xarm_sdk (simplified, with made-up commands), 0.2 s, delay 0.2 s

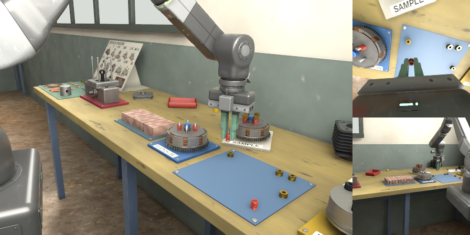R 637 27 83, 0 0 -100, 55 -84 1, 13. Base. Camera 215 -562 360, 39 87 -31, 91 -41 2
arm.set_servo_cartesian([637.3, 27.3, 83.4, 179.7, 0.0, 33.4])
arm.set_gripper_position(101)
base.move(0.0, 0.0, 0.0)

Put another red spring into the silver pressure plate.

arm.set_servo_cartesian([614.7, 126.4, 104.5, 180.1, 0.2, 44.6])
arm.set_gripper_position(78)
base.move(-0.2, 0.0, 0.0)
